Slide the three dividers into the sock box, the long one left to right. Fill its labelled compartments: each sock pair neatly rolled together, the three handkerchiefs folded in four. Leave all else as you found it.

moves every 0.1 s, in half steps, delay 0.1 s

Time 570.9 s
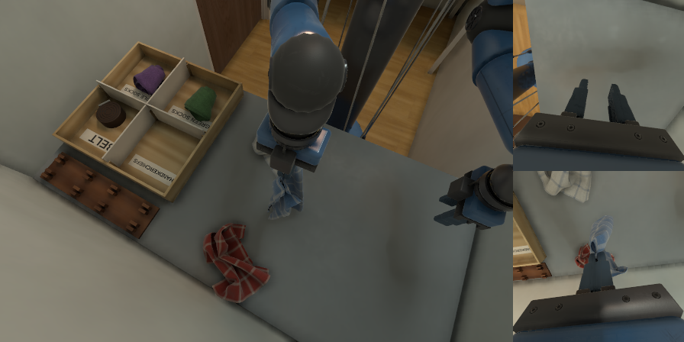C568 R507605296497600494590500457002e512576375 L594634283500600500454500411036e609584361

R462488513494502503500
R462488513494502503500
R462488513494502506500
R461490515494500506500
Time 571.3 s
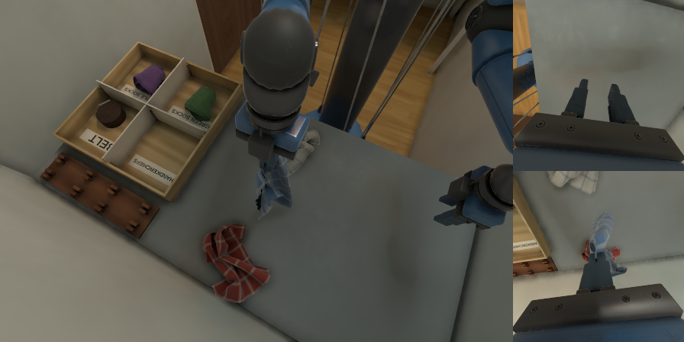C568 R498602299494599489590500455002e510578378 L594634283500600500454500411036e609584361

R459492515494500503500
R459492515494502503500
R458492517494502503500
R457494519493502505500
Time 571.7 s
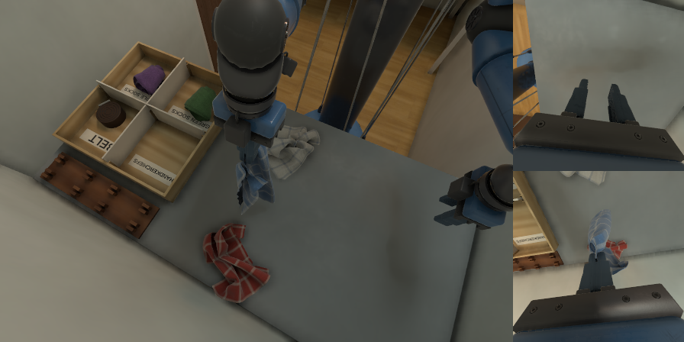C568 R489600302491598484589500455002e508579382 L594634283500600500454500411036e609584361

R457494519
R456496521496502502500
R454498524
R450498527
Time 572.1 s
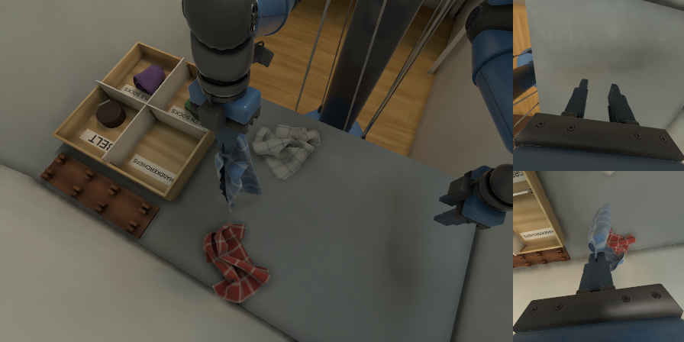C568 R479599307489597480589500454002e506580386 L594634283500600500454500411036e609584361

R447498527
R446498529
R446498529
R445498531499502502500
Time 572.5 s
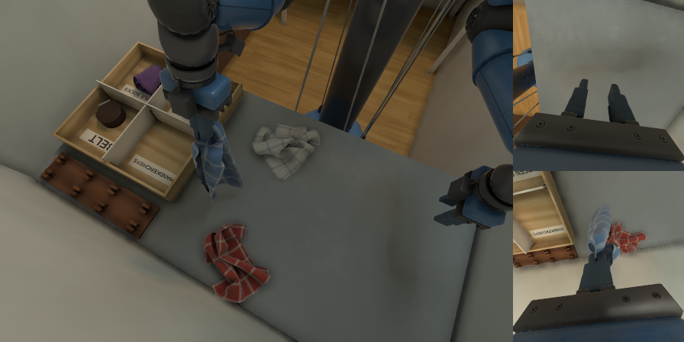C568 R468599313489597480589500454002e503580388 L594634283500600500454500411036e609584361

R446498529
R449498528
R450498527
R454500524
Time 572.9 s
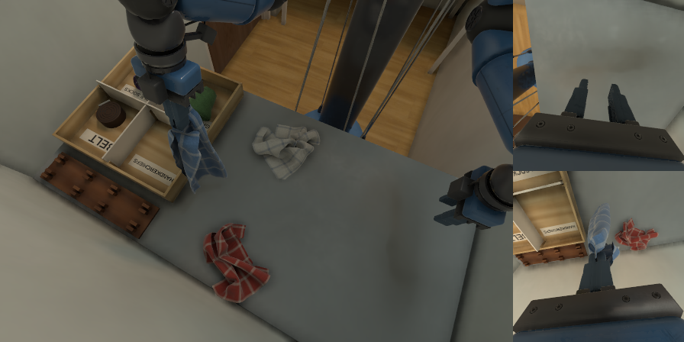C568 R456599319489597479588500453002e500580390 L594634283500600500454500411036e609584361

R459500523
R463500520
R466500519
R466502519503502499500
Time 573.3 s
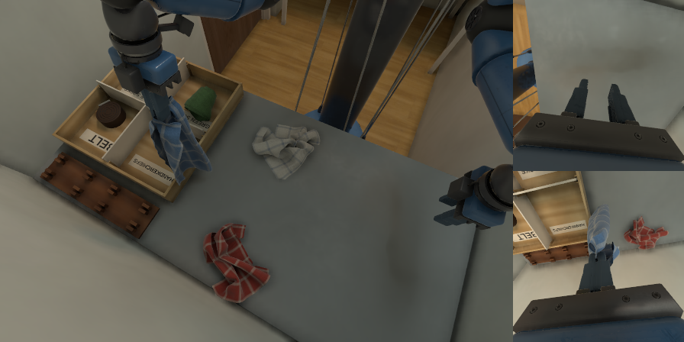C568 R447599324489597479588500453002e497580391 L594634283500600500454500411036e609584361

R466502519
R467502518503500499500
R469504517
R474504517503500499500
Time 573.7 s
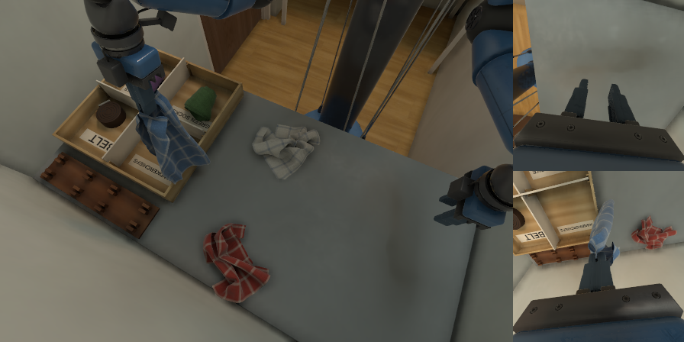C568 R440600328490598481588500453002e494579390 L594634283500600500454500411036e609584361

R479504513503500499500
R485506510503500499500
R489506507503500499500
R493508505504500498500
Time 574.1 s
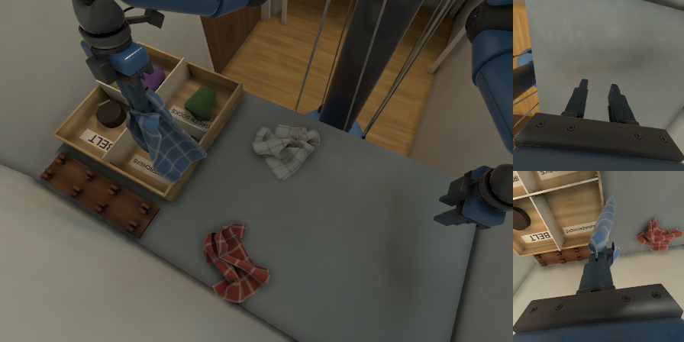C568 R435601331490598483588501453002e492579390 L594634283500600500454500411036e609584361

R496512502507500495500
R499518502510500494500
R499522502510500494500
R499524502509502496500
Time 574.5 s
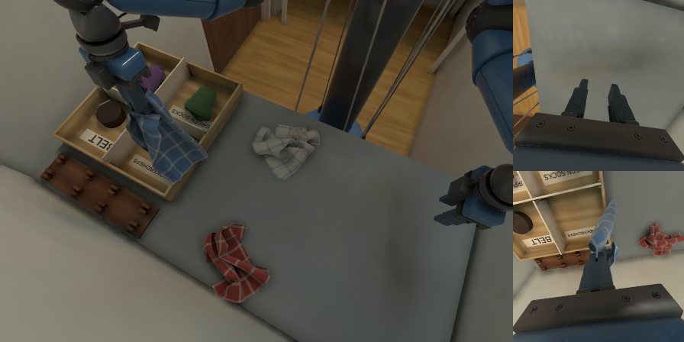C568 R434604331494599489588500453002e491578388 L594634283500600500454500411036e609584361

R500526500507500495500
R500528500507500495500
R500528500507500495500
R500518500505500499500
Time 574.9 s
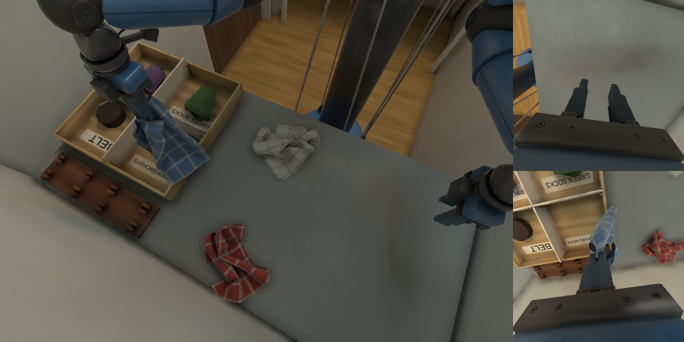C568 R434610331498600495588500453002e490577387 L594634283500600500454500411036e609584361

hold
hold
hold
hold
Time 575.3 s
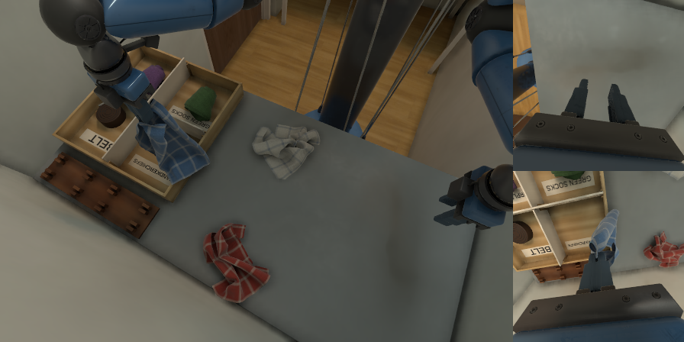C568 R434612331498600497588500453002e490577387 L594634283500600500454500411036e609584361

R493492505498500499500
R485484510497500501500
R482482511496500502500
R482484511496500502500
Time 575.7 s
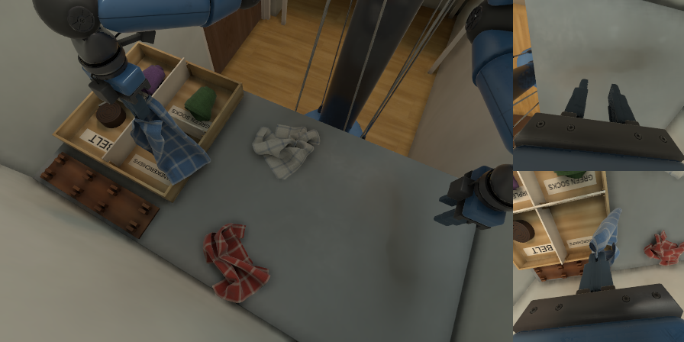C568 R432609333497600495588500453002e489577387 L594634283500600500454500411036e609584361

R482486511496500502500
R482488511496500502500
R483492509496500502500
R483496509496500502500
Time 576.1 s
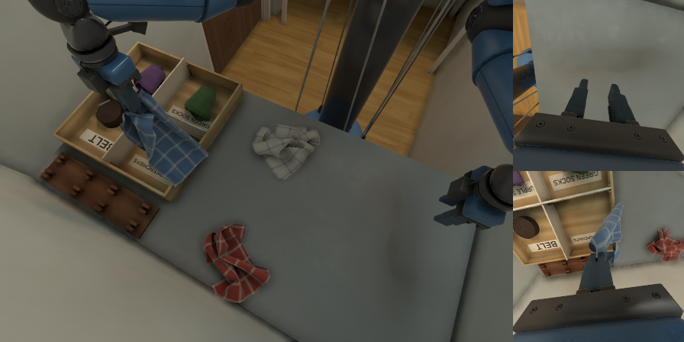C568 R428607335496600492588500453002e487577388 L594634283500600500454500411036e609584361

R483498509498500499500
R485500510501500498500
R485502510503500499500
R485502510504500498500
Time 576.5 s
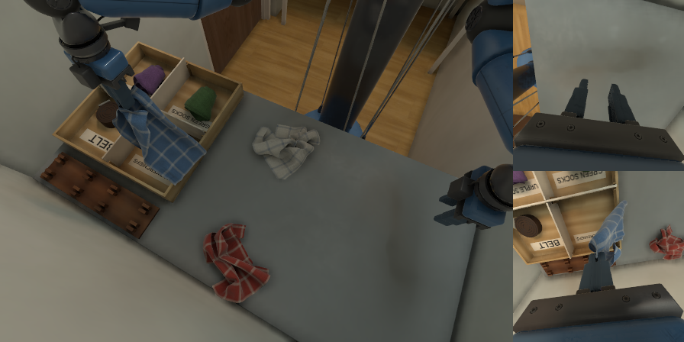C568 R424607337496600492588500453002e485576388 L594634283500600500454500411036e609584361

R483502509504500498500
R483504509503500499500
R485508510503502499500
R485510510504500498500
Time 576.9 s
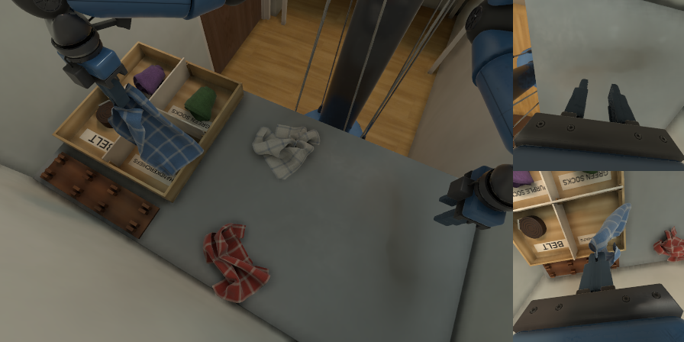C568 R421608339498600495588500453002e483575388 L594634283500600500454500411036e609584361

R485510510
R486510508503500499500
R491506504
R497502501
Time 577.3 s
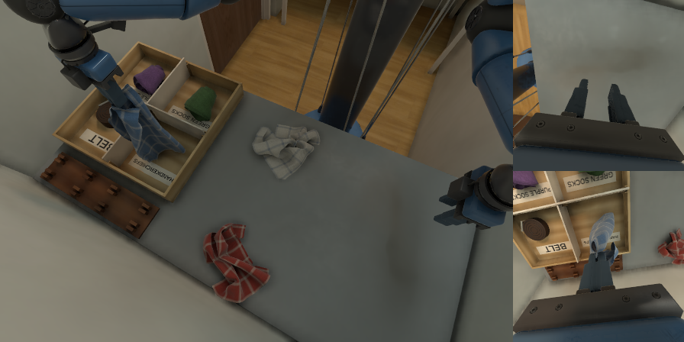C568 R418610341499600497588499453002e481574387 L594634283500600500454500411036e609584361

hold
hold
hold
hold
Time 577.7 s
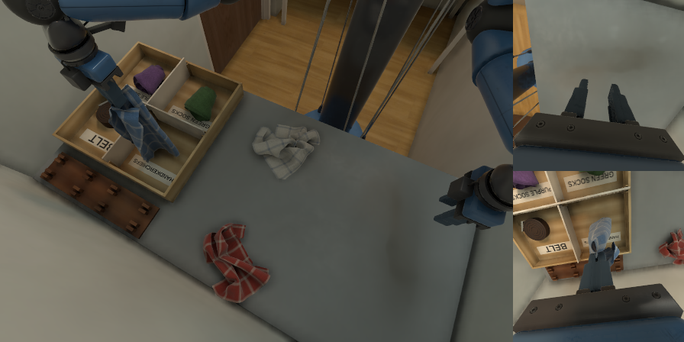C568 R418611341499600497588500453002e481574387 L594634283500600500454500411036e609584361

hold
hold
hold
hold
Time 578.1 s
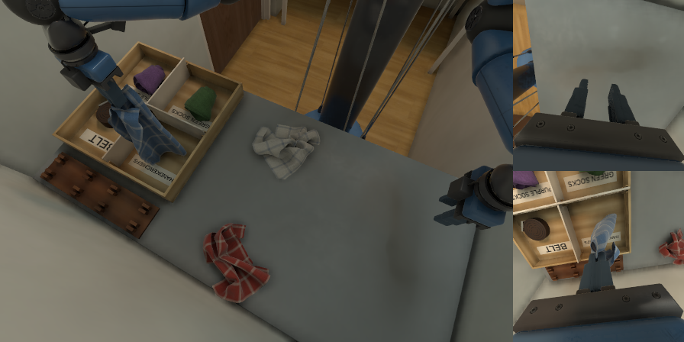C568 R418611341499600497588500453002e481574387 L594634283500600500454500411036e609584361

hold
hold
hold
hold
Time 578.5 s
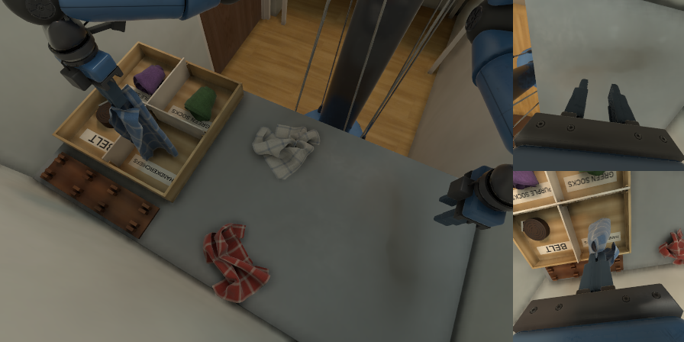C568 R418611341499600497588500453002e481574387 L594634283500600500454500411036e609584361

hold
hold
hold
hold
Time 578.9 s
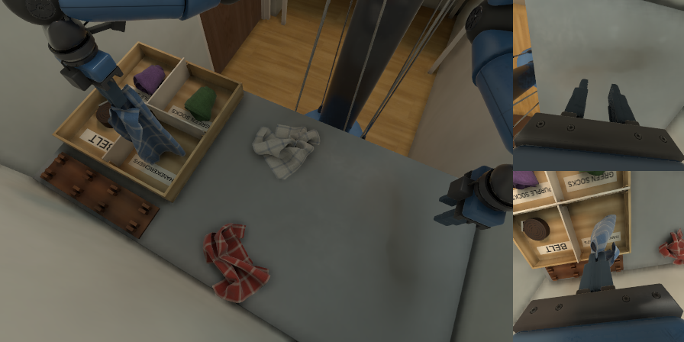C568 R418611341499600497588500453002e481574387 L594634283500600500454500411036e609584361

hold
hold
hold
hold
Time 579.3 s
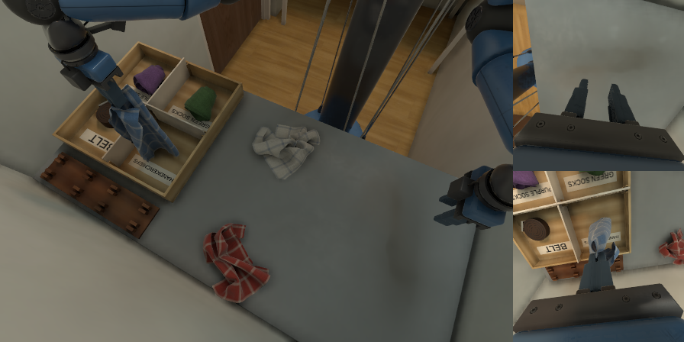C568 R418611341499600497588500453002e481574387 L594634283500600500454500411036e609584361

hold
hold
hold
hold
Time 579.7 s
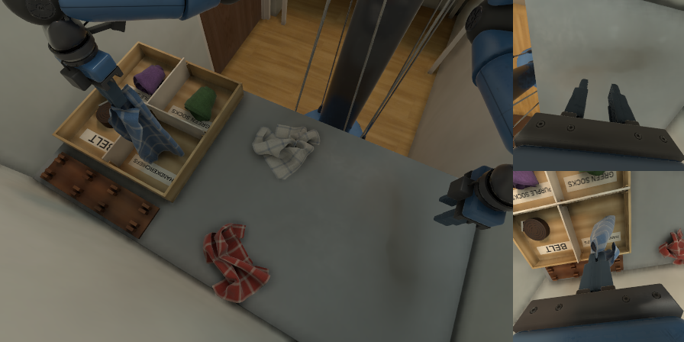C568 R418611341499600497588500453002e481574387 L594634283500600500454500411036e609584361

hold
hold
hold
hold
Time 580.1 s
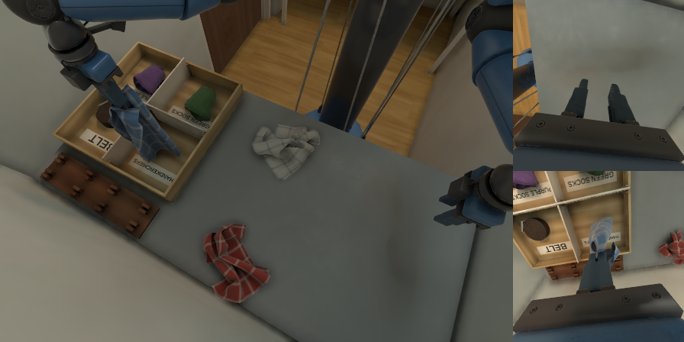C568 R418611341499600497588500453002e481574387 L594634283500600500454500411036e609584361

hold
hold
hold
hold
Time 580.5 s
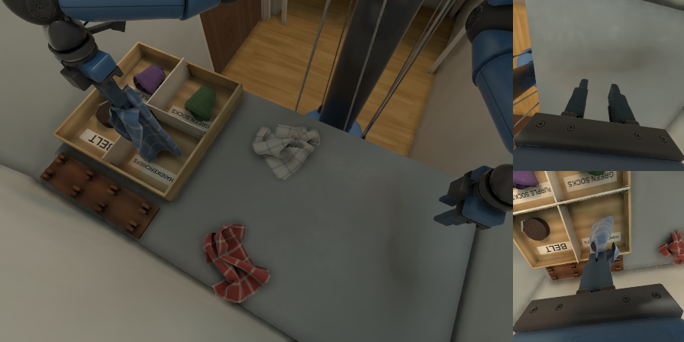C568 R418611341499600497588500453002e481574387 L594634283500600500454500411036e609584361

hold
hold
R504500498500492500500
R507500492500484500500
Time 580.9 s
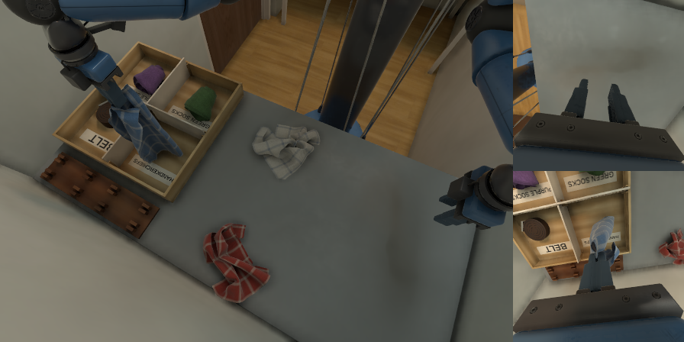C568 R418611340499600497590500455002e481574387 L594634283500600500454500411036e609584361

R509500492502482501500
R509500492502482501500
R509502492500480500500
R507502492500480500500
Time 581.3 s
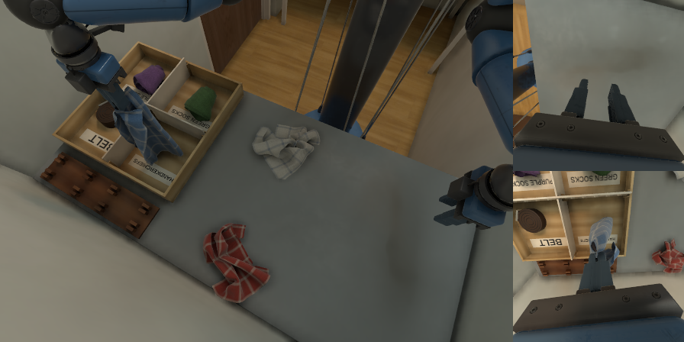C568 R420611338499600497595500469002e482574387 L594634283500600500454500411036e609584361

R508500493500482500500
R509500492500482500500
R509500492500480500500
R508500493502480501500
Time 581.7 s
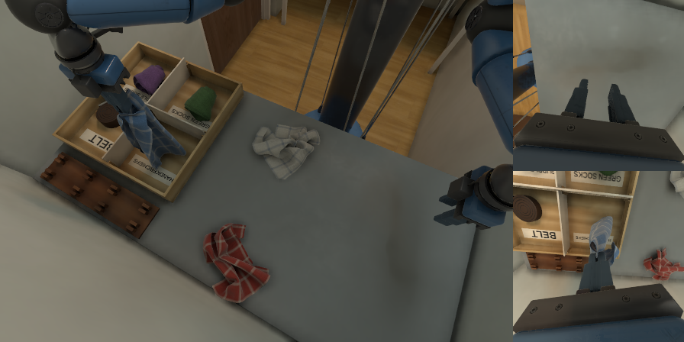C568 R422611337499600497599500483002e483575386 L594634283500600500454500411036e609584361

R508500493502480501500
R508502491500482500500
R508502491500482500500
R508500493500480500500
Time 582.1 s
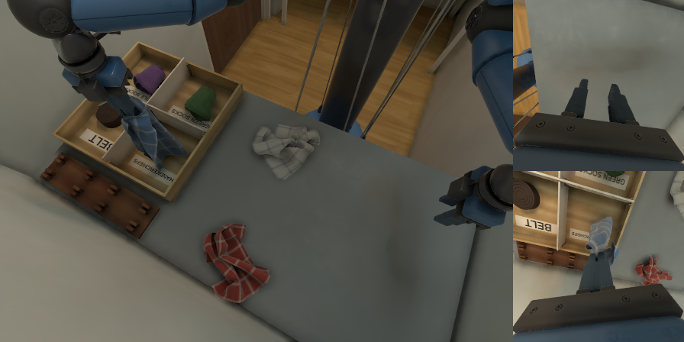C568 R424612335499600498600501497002e483575385 L594634283500600500454500411036e609584361

R508500493500480500500
R509500492500482500500
R509500492502482501500
R508500493502480501500
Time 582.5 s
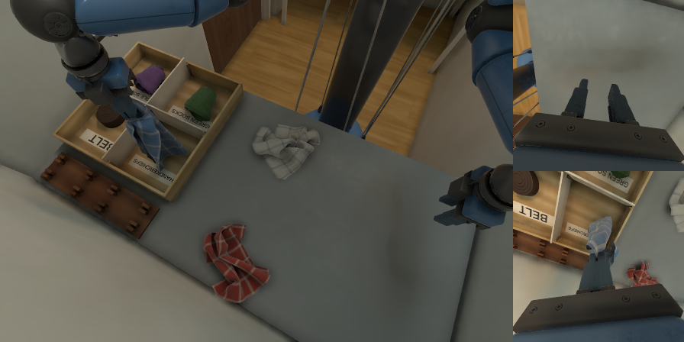C568 R426612333499600498599501512002e484575385 L594634283500600500454500411036e609584361

R508502493500480500500
R509502492500482500500
R509500492500482500500
R508500493500480500500
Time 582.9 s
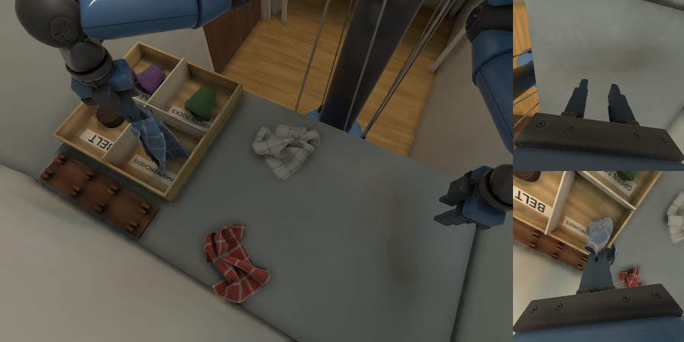C568 R428612331499600498596501526002e485575384 L594634283500600500454500411036e609584361

R508500493500480500500
R507500492499482502500
R505500496
R503500499500498500500
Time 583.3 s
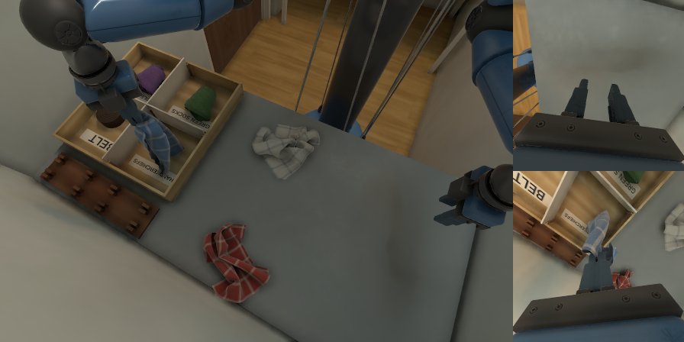C568 R429612330499600498593502538002e486575384 L594634283500600500454500411036e609584361

hold
hold
hold
hold
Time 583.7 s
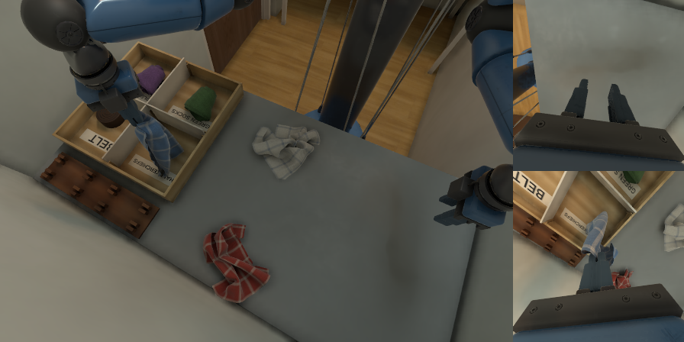C568 R429612330499600498593502538002e486575384 L594634283500600500454500411036e609584361

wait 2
R510500494500498500500
R522500490
R525500489503496499500
R524502491
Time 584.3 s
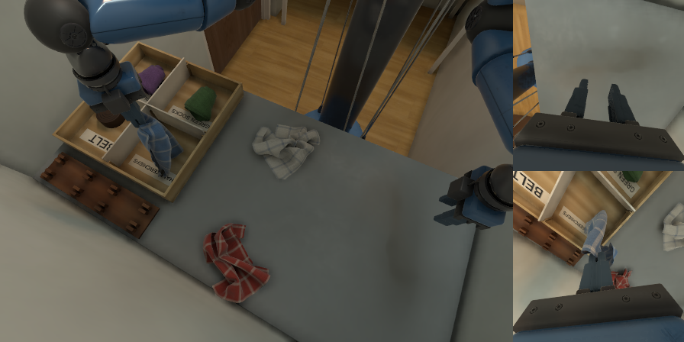C568 R432612329499600498592502539002e487575384 L594634283500600500454500411036e609584361

R521502491
R518502492500498500500
R513502494500496500500
R510504494
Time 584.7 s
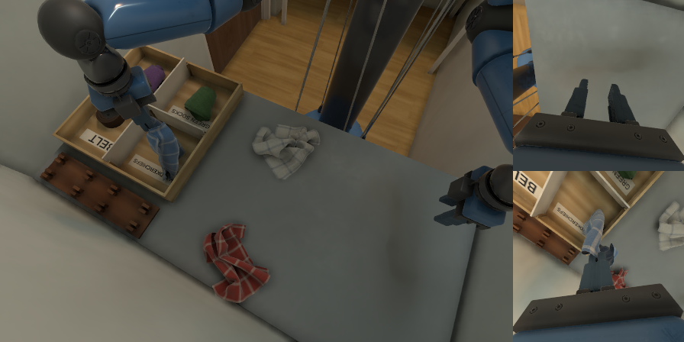C568 R436613327499600500591501541002e489576384 L594634283500600500454500411036e609584361

R509504496501498498500
R508504498501498498500
R505504499500496500500
R504506500
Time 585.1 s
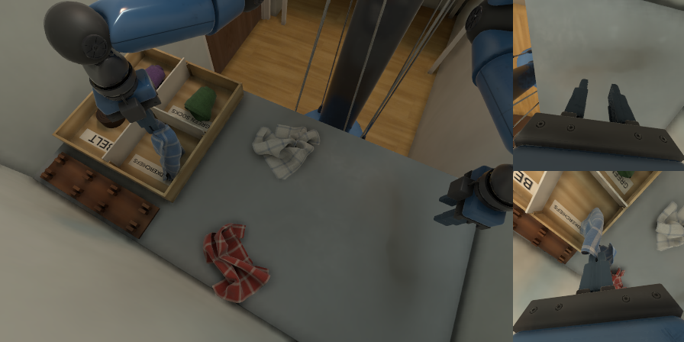C568 R438614326500600500591500542002e490576384 L594634283500600500454500411036e609584361

R501506503500500500500
R495508504501502498500
R493510505501504498500
R490512506500504500500
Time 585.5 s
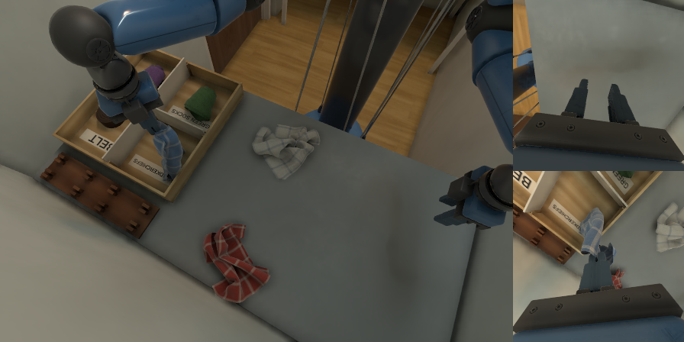C568 R438616326500600500591499542002e489576384 L594634283500600500454500411036e609584361

R489514507499504502500
R488514509
R487514511500502500500
R485514510500504500500
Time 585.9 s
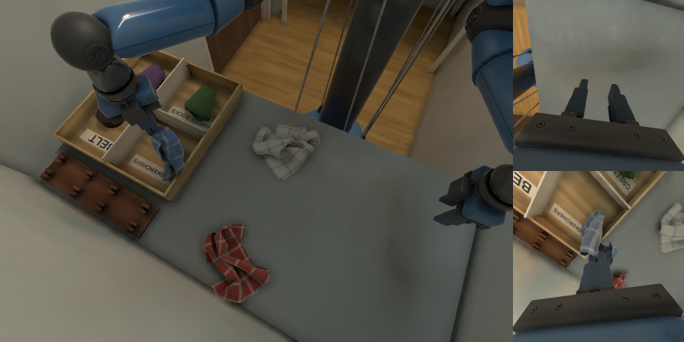C568 R435619328500600500592500540002e489576385 L594634283500600500454500411036e609584361

R483514509500510500500
R484516512500514500500
R482516511500514500500
R481518512500514500500
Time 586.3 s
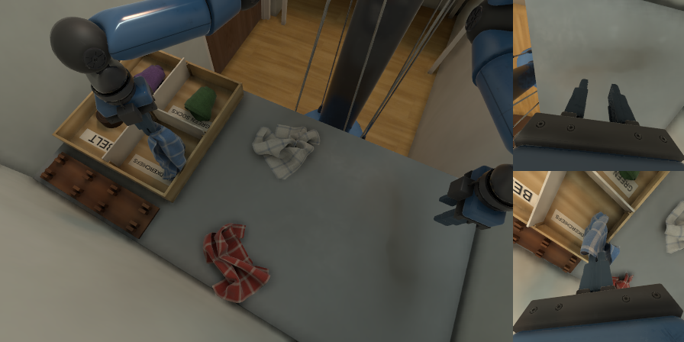C568 R432622330500600500595500532002e488576386 L594634283500600500454500411036e609584361

R481518512500514500500
R480518514500516500500
R479518516502516501500
R478518515501516503500
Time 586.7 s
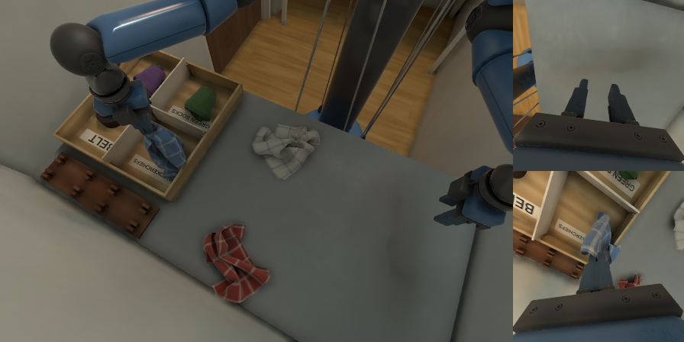C568 R427627333501600500598499521002e486576386 L594634283500600500454500411036e609584361

R479518513499516502500
R479518513500514500500
R479518513500514500500
R479518516500516500500
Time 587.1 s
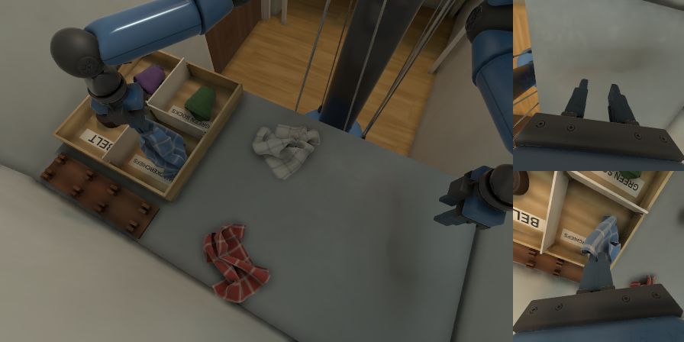C568 R422631336500600501599500510002e484575387 L594634283500600500454500411036e609584361

R480518514500516500500
R481518512500516500500
R480518514500518500500
R480518514499518502500
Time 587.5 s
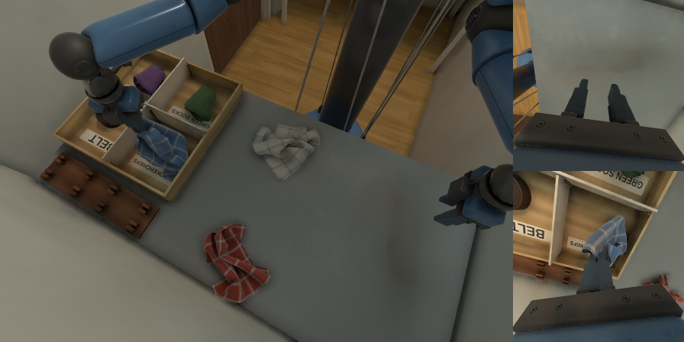C568 R418635339501600501600499497002e481574387 L594634283500600500454500411036e609584361

R481516512499518502500
R480518514500518500500
R480518514500516500500
R481516512500516500500
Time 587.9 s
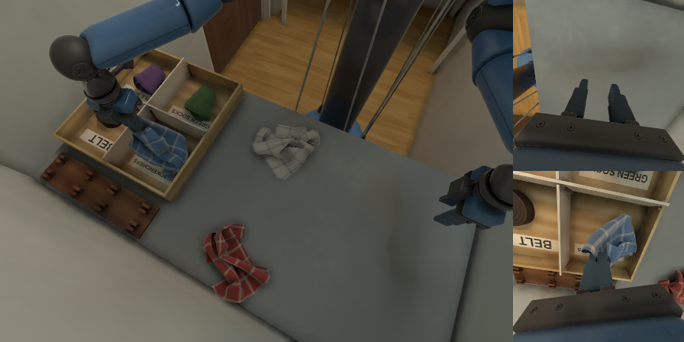C568 R414639342500600500599500484002e479573387 L594634283500600500454500411036e609584361

R481516512500518500500
R480518514500518500500
R480518514500518500500
R480516514500518500500
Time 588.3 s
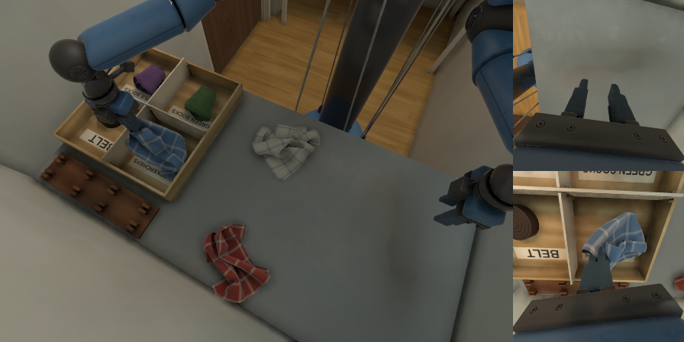C568 R409644345501600500596499471002e475572387 L594634283500600500454500411036e609584361

R481516512500518500500
R482516511499516502500
R489508507
R496502502502502501500
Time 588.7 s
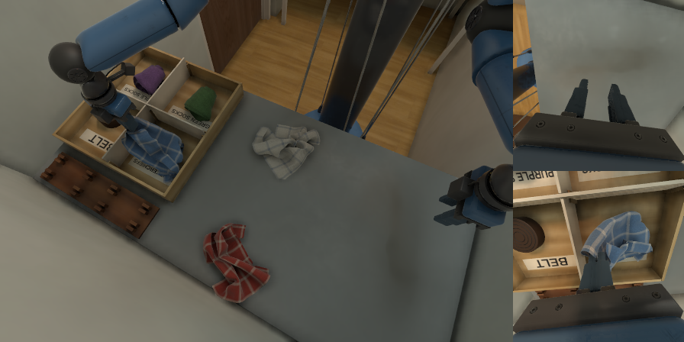C568 R405647348500600500591500459002e472570387 L594634283500600500454500411036e609584361

hold
hold
hold
hold
